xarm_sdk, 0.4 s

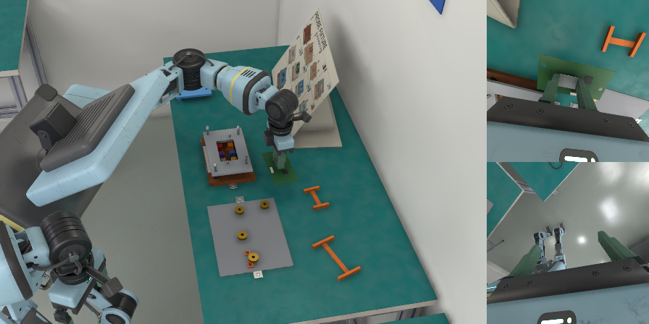R 328 -281 347, 0 0 -100, 0 -100 0, 110. L 510 475 86, 0 0 -100, 54 -84 0, 33. Base. Camera 785 -789 1337, -21 68 -70, 96 29 0
right.set_servo_cartesian([328.3, -280.8, 347.0, -180.0, 0.0, 0.0])
right.set_gripper_position(850)
left.set_servo_cartesian([510.2, 475.1, 86.5, -179.9, -0.2, 32.4])
left.set_gripper_position(254)
base.move(0.0, 0.0, 0.0)

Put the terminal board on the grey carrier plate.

left.set_servo_cartesian([432.7, 495.9, 122.0, -179.9, 0.0, 30.1])
left.set_gripper_position(0)
base.move(0.0, 0.1, 0.0)
